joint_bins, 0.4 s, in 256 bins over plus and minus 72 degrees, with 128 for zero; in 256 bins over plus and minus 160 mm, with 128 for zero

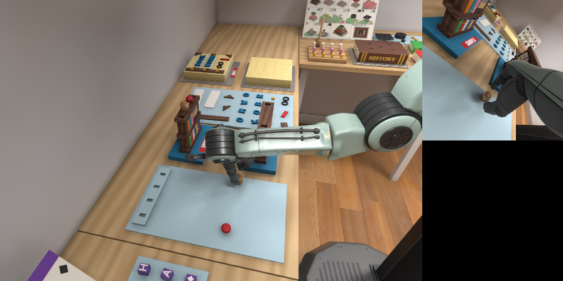R joints -4 24 63 -36 -104 98, 571 -89 53, -18 1 -98, -19 -98 2, 24, tips 19 26 148, 19 86 150, 8 52 89, -13 48 79. Torso joints 830. Camera 582 487 690, 9 -75 -66, -100 -9 -3

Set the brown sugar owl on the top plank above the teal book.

128 129 120 129 134 132 51 128 128 129 128 128 128 127 128 128 128 128 129 128
